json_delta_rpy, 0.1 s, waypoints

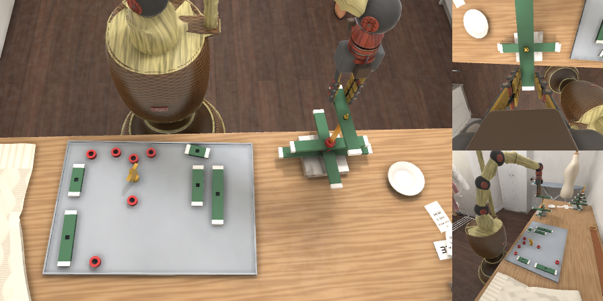R 405 519 250, 2 4 -100, 8 -100 -4, 31. Base. Camera 955 174 1080, -43 5 -90, 3 100 4

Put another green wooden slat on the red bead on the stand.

{"arm": {"position": {"x": 0.6, "y": 0.5, "z": -14.6}, "rotation": {"roll": -0.2, "pitch": 0.3, "yaw": 0.0}, "grip": 0.00}, "base": {"forward": 0.1, "left": -0.1, "turn_left": 0.0}}
